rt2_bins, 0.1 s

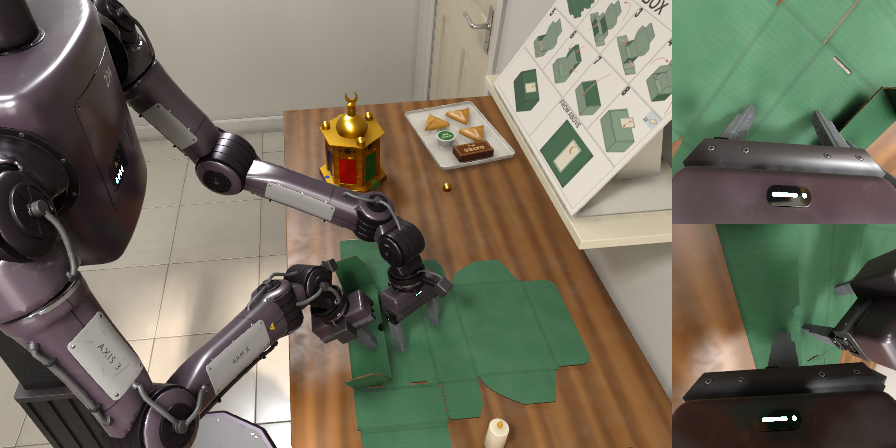R 468 -5 889, 52 0 -85, 85 -2 52, 0. L 566 17 877, 16 -23 -96, -82 -57 0, 84. Base. Camera 382 -661 1796, 4 74 -67, 100 -8 -4

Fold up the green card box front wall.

0 128 128 128 128 128 128 255 128 128 128 128 128 128 58 128 128 128
